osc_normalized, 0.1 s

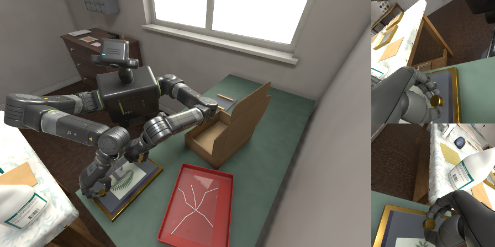R 569 -199 33, 0 0 -100, 11 -99 0, 17, tips 15 31 124, 24 63 125, 6 63 125, -10 43 56, -22 42 51. L 483 -46 32, 0 0 -100, 55 83 0, 17, tips 14 -30 124, 24 -62 125, 5 -62 125, -11 -43 56, -22 -42 51. Base. Camera 934 -32 605, -67 28 -68, 40 92 -1

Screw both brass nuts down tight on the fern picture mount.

[0.000, -0.002, -0.002, 0.000, 0.001, 0.289, 0.61, 0.001, -0.011, 0.001, 0.000, 0.008, 0.001, 0.002, 0.007, 0.001, 0.000, 0.000, 0.000, 0.000, 0.000, 0.000, 0.002, 0.002, 0.000, 0.000, 0.000, 0.296, 0.62, 0.000, 0.013, 0.000, 0.001, -0.010, 0.000, 0.000, -0.007, 0.000, 0.000, 0.000, 0.000, 0.000, 0.000, 0.000, 0.000, 0.000, 0.000]
